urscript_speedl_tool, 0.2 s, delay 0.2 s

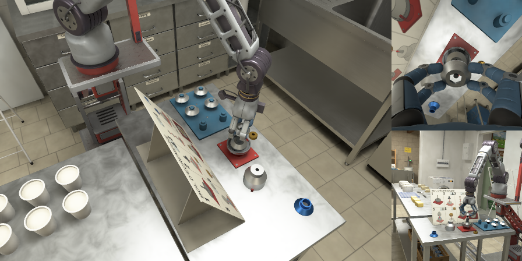R 146 683 607, -2 100 0, 41 1 91, 41, tips 18 -30 132, 18 27 130, -18 26 130, -18 -29 131. Base. Camera 1657, 0 75 66, 100 1 0

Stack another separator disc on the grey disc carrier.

speedl(in_tool([0.001, 0.003, 0.080, 0.00, 0.01, -0.01]), a=5)
rq_move(202)
set_thumb([0.000, 0.000, 0.000])
set_index([0.000, 0.000, 0.000])
set_middle([0.000, 0.000, 0.000])
set_ring([0.000, 0.000, 0.000])
set_base([0.000, 0.000, 0.00])
